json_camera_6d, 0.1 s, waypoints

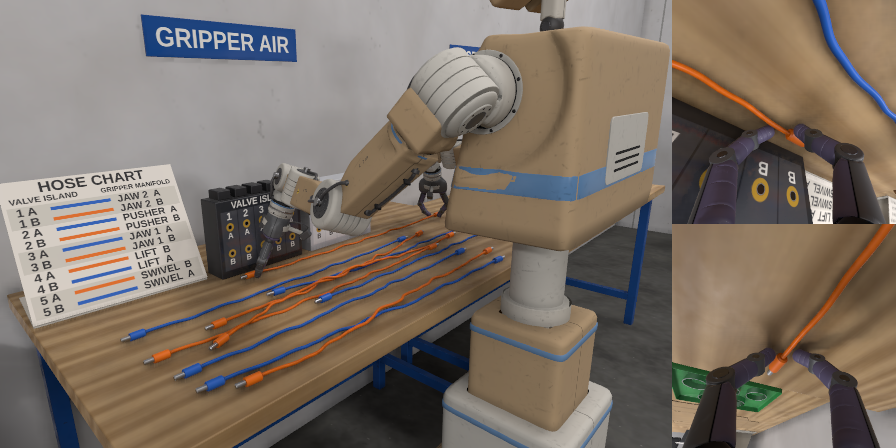R 341 -37 1608, 16 80 58, -94 -7 35, 19, tips 0 -18 146, 0 18 146. L -185 110 1129, -35 90 26, -4 26 -96, 22, tips 0 20 146, 0 -19 146. Base. Camera 416, -3 -96 -27
{"right": {"position": [0.341, -0.037, 1.608], "rotation": [-0.315, 0.601, -0.734, -0.936, -0.067, 0.346], "gripper": 0.019, "thumb": [0.000, -0.018, 0.146], "index": [0.000, 0.018, 0.146]}, "left": {"position": [-0.185, 0.110, 1.129], "rotation": [0.936, 0.346, 0.060, -0.035, 0.263, -0.964], "gripper": 0.022, "thumb": [0.000, 0.020, 0.146], "index": [0.000, -0.019, 0.146]}, "base": [0.000, 0.000, 0.000]}

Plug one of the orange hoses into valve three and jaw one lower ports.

{"right": {"position": [0.341, -0.037, 1.608], "rotation": [-0.316, 0.595, -0.739, -0.936, -0.067, 0.346], "gripper": 0.021, "thumb": [0.000, -0.017, 0.146], "index": [0.000, 0.016, 0.146]}, "left": {"position": [-0.184, 0.112, 1.130], "rotation": [0.938, 0.343, 0.049, -0.047, 0.265, -0.963], "gripper": 0.023, "thumb": [0.000, 0.018, 0.146], "index": [0.000, -0.017, 0.147]}, "base": [0.000, 0.000, 0.000]}
